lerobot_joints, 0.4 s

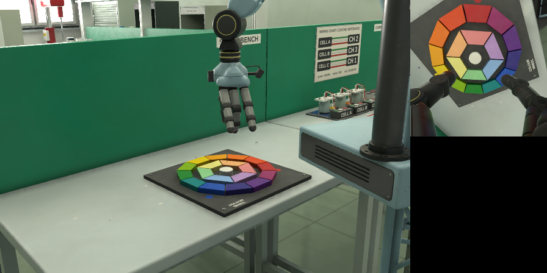R joints 0 21 37 126 -21 38 -118, 486 261 176, 1 0 -100, -98 18 -1, 79, tips 0 -52 176, 30 125 157, 0 50 178, -30 125 157. Torso joints 581. Base. Camera -628 779 496, 89 -35 -29, -37 -93 -3
{"j1.pos": 0.5, "j2.pos": 21.4, "j3.pos": 36.9, "j4.pos": 126.4, "j5.pos": -21.2, "j6.pos": 37.6, "j7.pos": -117.9, "grip.pos": 52, "thumb_x.pos": 0.0, "thumb_y.pos": -52.0, "thumb_z.pos": 175.8, "index_x.pos": 30.3, "index_y.pos": 124.9, "index_z.pos": 156.7, "middle_x.pos": 0.0, "middle_y.pos": 50.2, "middle_z.pos": 178.1, "ring_x.pos": -30.3, "ring_y.pos": 124.9, "ring_z.pos": 156.7, "t1.pos": 580.9, "forward.pos": 0.0, "left.pos": 0.0, "turn_left.pos": 0.0}

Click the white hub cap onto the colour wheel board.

{"j1.pos": 1.0, "j2.pos": 21.0, "j3.pos": 37.4, "j4.pos": 126.2, "j5.pos": -20.4, "j6.pos": 38.5, "j7.pos": -118.6, "grip.pos": 53, "thumb_x.pos": 0.0, "thumb_y.pos": -52.6, "thumb_z.pos": 175.8, "index_x.pos": 30.3, "index_y.pos": 125.6, "index_z.pos": 156.7, "middle_x.pos": 0.0, "middle_y.pos": 50.7, "middle_z.pos": 178.1, "ring_x.pos": -30.3, "ring_y.pos": 125.6, "ring_z.pos": 156.7, "t1.pos": 580.8, "forward.pos": 0.0, "left.pos": 0.0, "turn_left.pos": 0.0}
